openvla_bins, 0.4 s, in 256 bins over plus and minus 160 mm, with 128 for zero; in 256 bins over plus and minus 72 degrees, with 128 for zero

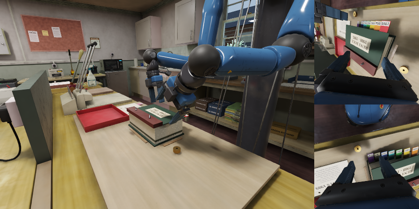R 1 -23 765, 16 98 12, 54 2 -84, 71. L 34 15 525, -36 55 76, 45 81 -38, 94. Base. Camera 321, -3 -95 -30

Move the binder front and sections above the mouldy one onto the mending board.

85 124 74 96 135 107 255 128 128 128 128 128 128 255 128 128 128
